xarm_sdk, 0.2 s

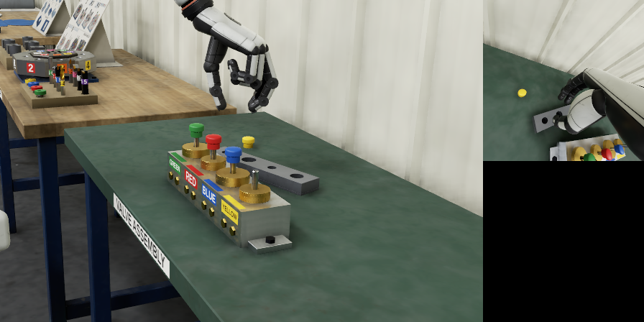R 580 -325 983, 0 -1 -100, 69 -73 0, 43, tips 22 35 177, 33 98 178, 9 99 178, -14 57 93, -30 56 84. Base. Camera -371 -1202 1275, 71 64 -31, 68 -73 3
arm.set_servo_cartesian([579.6, -325.1, 982.5, 179.8, 0.4, 43.3])
arm.set_gripper_position(266)
arm.move_thumb(21.7, 34.5, 176.9)
arm.move_index(33.3, 98.1, 178.0)
arm.move_middle(8.9, 98.9, 177.9)
arm.move_ring(-14.3, 57.1, 93.4)
arm.move_little(-30.3, 55.5, 84.2)
base.move(0.0, 0.0, 0.0)

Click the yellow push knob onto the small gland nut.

arm.set_servo_cartesian([624.3, -297.9, 963.7, 179.5, -0.1, 43.6])
arm.set_gripper_position(267)
arm.move_thumb(21.9, 34.5, 176.9)
arm.move_index(33.2, 98.0, 178.0)
arm.move_ring(-14.4, 57.2, 93.1)
arm.move_little(-29.8, 55.6, 84.1)
